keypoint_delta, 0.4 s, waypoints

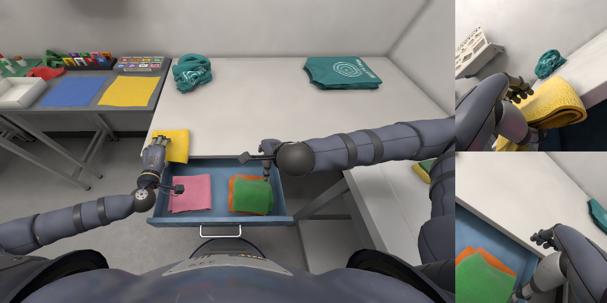R 123 488 284, 0 100 0, 0 0 100, 94, tips 15 -8 124, 21 101 126, 4 101 126, -13 101 122, -28 100 105. L -233 541 368, 0 70 72, 0 72 -70, 63, tips 15 -9 124, 21 -87 125, 4 -88 125, -12 -85 121, -27 -84 111. Base. Head 0 56. Camera 1375, 0 83 56, 100 0 0

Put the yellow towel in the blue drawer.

R500499500501501504501501495t500501500i500500500m500499500l500501500 L500492495500495505500504496t500495500i500504500m500503500r500504500l500501498 B500500500
